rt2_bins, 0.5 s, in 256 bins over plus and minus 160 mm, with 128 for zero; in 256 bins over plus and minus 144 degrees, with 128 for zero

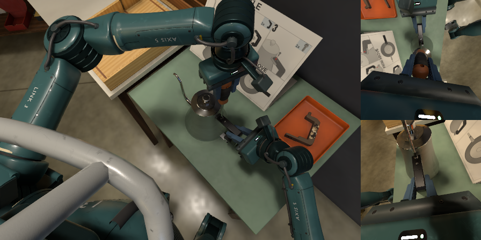R 438 -81 122, 30 73 -61, 92 -38 0, 22. L 459 -28 307, 1 0 -100, -76 65 -1, 31. Base. Camera 181 -96 782, 32 26 -91, 42 -90 -11

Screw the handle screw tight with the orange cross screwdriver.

0 128 128 128 128 128 128 255 130 126 129 128 128 74 252 128 128 128
